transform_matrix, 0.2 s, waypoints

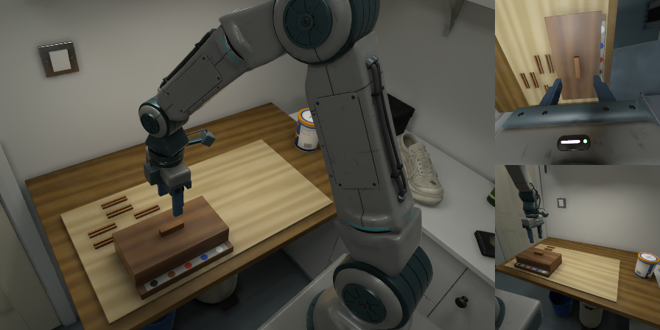R 490 94 185, 0 0 -100, -99 11 0, 60. Base. Camera -8 389 787, 52 -55 -65, -67 -74 9
matrix: -0.115 -0.993 0.005 0.490 -0.993 0.115 -0.002 0.094 0.001 -0.005 -1.000 0.185; gripper: 0.060
base: 0.000 0.000 0.000

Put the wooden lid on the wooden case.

matrix: -0.104 -0.995 0.002 0.490 -0.995 0.104 -0.002 0.095 0.001 -0.002 -1.000 0.199
